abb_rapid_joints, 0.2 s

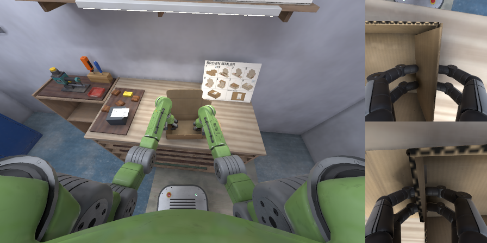R joints -9 -10 60 39 28 -95 -53, 536 -123 2, 18 0 -98, -1 100 0, 0, tips 19 -9 128, 18 4 128, -18 6 131, -18 -8 131. L joints -11 3 48 44 41 -117 -38, 527 104 26, 0 -3 -100, -2 100 -3, 27, tips 19 22 130, 18 -22 130, -18 -22 131, -18 22 130. Torso joints 737. Base. Head 0 57. Camera 80 11 775, 56 0 -83, 0 -100 1
T_ROB_R: MoveAbsJ [-8.9,-9.7,59.7,39.5,27.8,-95.2,-52.9], vmax, fine, tool0;
T_ROB_R: g_MoveTo 0.0;
T_ROB_R: Set_thumb [18.7,-9.4,128.0];
T_ROB_R: Set_index [18.4,4.2,127.7];
T_ROB_R: Set_middle [-18.4,6.0,130.7];
T_ROB_R: Set_ring [-18.4,-8.2,131.0];
T_ROB_L: MoveAbsJ [-11.5,2.9,48.0,44.2,40.8,-117.1,-38.2], vmax, fine, tool0;
T_ROB_L: g_MoveTo 27.4;
T_ROB_L: Set_thumb [18.7,21.8,130.3];
T_ROB_L: Set_index [18.4,-21.5,129.9];
T_ROB_L: Set_middle [-18.4,-21.6,130.7];
T_ROB_L: Set_ring [-18.4,21.9,130.3];
Set_torso [737.0];
Set_base [0.0,0.0,0.0];
Set_head [0.1,57.0];

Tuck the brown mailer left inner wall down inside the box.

T_ROB_R: MoveAbsJ [-9.0,-9.6,58.8,39.4,27.3,-94.0,-53.3], vmax, fine, tool0;
T_ROB_R: Set_thumb [18.7,-3.8,126.0];
T_ROB_R: Set_index [18.4,-3.9,123.6];
T_ROB_R: Set_middle [-18.4,-4.0,124.7];
T_ROB_R: Set_ring [-18.4,3.3,124.2];
T_ROB_L: MoveAbsJ [-11.8,3.9,46.4,43.4,39.1,-115.7,-38.7], vmax, fine, tool0;
T_ROB_L: g_MoveTo 26.4;
T_ROB_L: Set_thumb [18.7,21.5,130.3];
T_ROB_L: Set_index [18.4,-20.4,130.3];
T_ROB_L: Set_middle [-18.4,-21.3,130.9];
T_ROB_L: Set_ring [-18.4,20.9,130.1];
Set_head [0.1,56.9];
